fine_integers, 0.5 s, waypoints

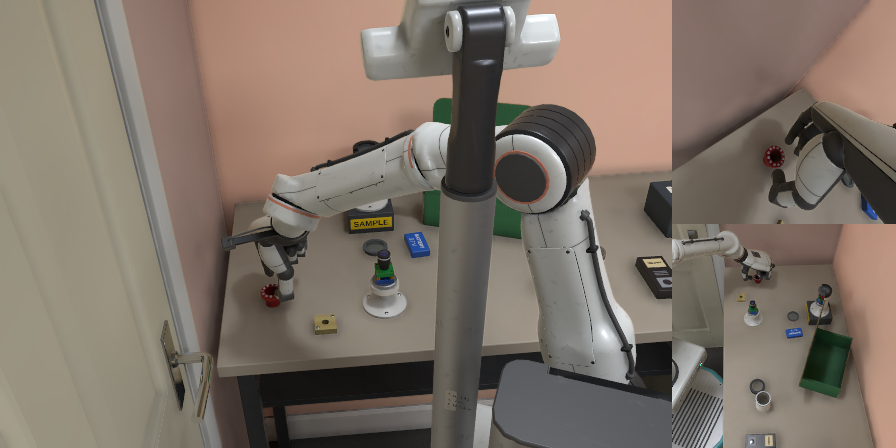R 270 571 41, 0 0 -100, 74 67 0, 33, tips 22 29 161, 22 104 162, 8 62 106, -14 57 94, -30 56 84. Base. Camera -612 58 854, 76 33 -56, 36 -93 -5
26995,57114,4146,12800,28657,-23,3254,2214,2937,16067,2236,10430,16173,845,6213,10567,-1397,5724,9386,-3008,5565,8439,0,0,0

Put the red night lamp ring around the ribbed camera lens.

26807,57793,1423,12803,28655,-31,3302,2233,2914,16034,2235,10441,16178,838,6227,10504,-1402,5729,9400,-3058,5568,8428,-2,-4,0
